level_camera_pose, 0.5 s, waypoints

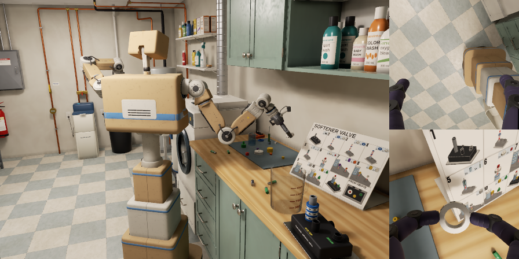R 490 438 1457, 61 79 -8, -12 0 -99, 37, tips 0 -26 130, 0 27 130. L -532 368 2040, 0 100 -1, 97 0 -24, 126, tips 0 75 146, 0 -74 147. Base. Camera 642, -1 26 97, 100 2 0
R623609614561579492488500401037t500500500i500500500 L367592760500600499597500476126t500500500i500500500 B500500500

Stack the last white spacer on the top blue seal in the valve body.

R623610613561579492488500401022t500502499i500496498 L368591759500600500597500476126 B448460375
